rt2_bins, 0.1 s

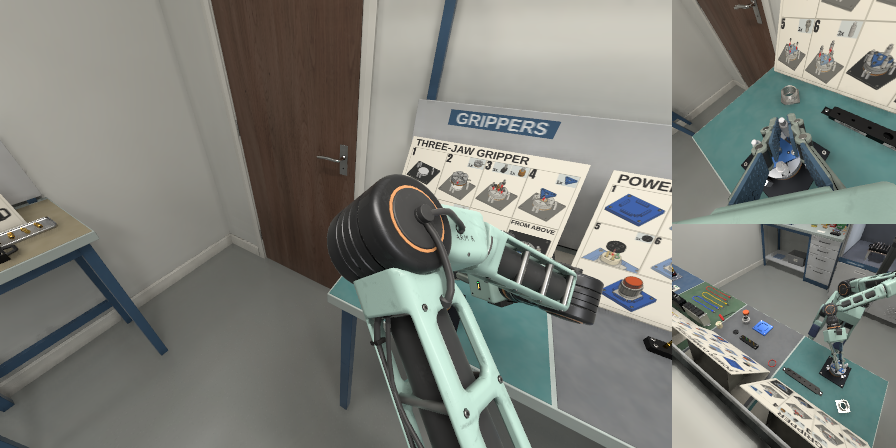R 549 167 121, 55 59 -59, 74 -67 2, 14. Base. Camera -5 180 606, 70 41 -59, 51 -86 0

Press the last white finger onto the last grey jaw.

0 128 128 125 128 128 128 255 128 128 128
